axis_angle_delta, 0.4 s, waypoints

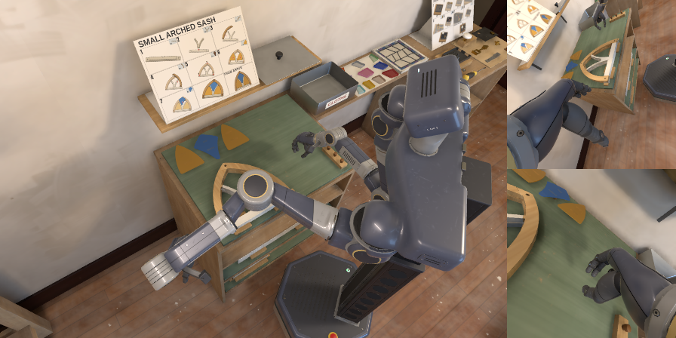R 352 -338 93, 8 5 -100, 88 -48 5, 26, tips 15 27 124, 24 67 125, 6 67 126, -10 40 66, -21 39 60. L 521 341 279, -1 0 -100, -9 100 0, 96, tips 15 12 123, 21 -106 124, 4 -106 125, -13 -107 122, -28 -104 102. Base. Camera 249 655 1314, 17 -55 -81, -93 -35 4

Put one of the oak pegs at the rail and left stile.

right position: -5.2 -5.2 0.2; rotation: -0.10 0.09 0.99 25.9; gripper: 2.6; thumb: 0.0 0.0 0.0; index: 0.0 0.0 0.0; middle: 0.0 0.1 0.0; ring: 0.0 0.0 0.0; little: 0.0 0.0 0.0
left position: 0.0 0.0 0.0
base: 0.0 0.0 0.0
